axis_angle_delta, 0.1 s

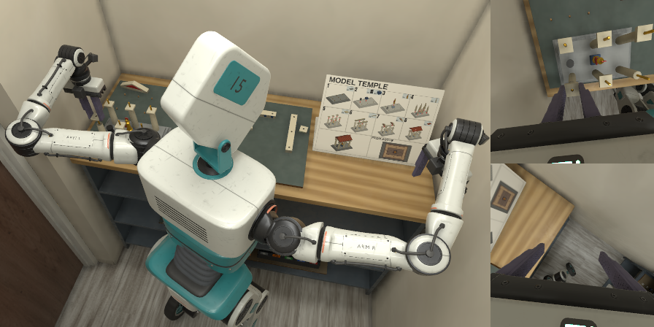R 442 -492 1119, 7 -6 -100, -64 -76 0, 128. L 131 599 1033, 0 0 -100, 41 -91 0, 30. Base. Camera -369 -391 2030, 51 34 -79, 57 -82 2

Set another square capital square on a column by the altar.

right position: 0.0 0.0 0.0
left position: 0.0 0.0 -0.6; gripper: 1.9
base: 0.0 0.0 0.0
